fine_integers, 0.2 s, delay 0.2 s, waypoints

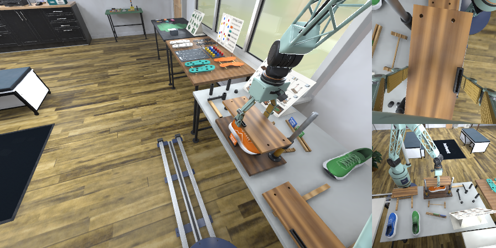R 657 286 199, 1 -1 -100, -81 58 -1, 156. Base. Head 37 48. Camera 43 258 731, 53 41 -74, 61 -80 0
65662,28562,19948,-14341,27880,-188,15587,0,0,0,6508,8364

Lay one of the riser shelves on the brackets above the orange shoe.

65614,28477,19276,-14462,27798,-185,14621,0,3,4,6341,8380
